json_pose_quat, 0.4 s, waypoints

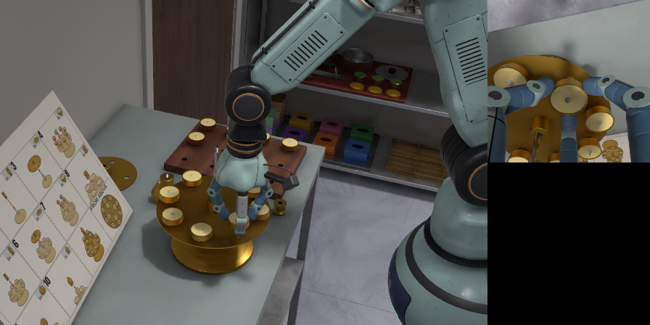R 376 10 135, 0 0 -100, 84 55 0, 35, tips 0 -25 146, 22 12 146, -22 13 146. Base. Camera 394 942 901, -2 -82 -57, -100 -2 6
{"arm": {"position": [0.376, 0.010, 0.135], "rotation": [0.000, 0.475, 0.880, -0.002], "gripper": 0.035, "thumb": [0.000, -0.025, 0.146], "index": [0.022, 0.012, 0.146], "middle": [-0.022, 0.013, 0.146]}, "base": [0.000, 0.000, 0.000]}

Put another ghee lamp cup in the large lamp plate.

{"arm": {"position": [0.377, 0.012, 0.132], "rotation": [0.000, 0.475, 0.880, -0.005], "gripper": 0.019, "thumb": [0.000, -0.020, 0.145], "index": [0.015, 0.009, 0.143], "middle": [-0.015, 0.009, 0.144]}}
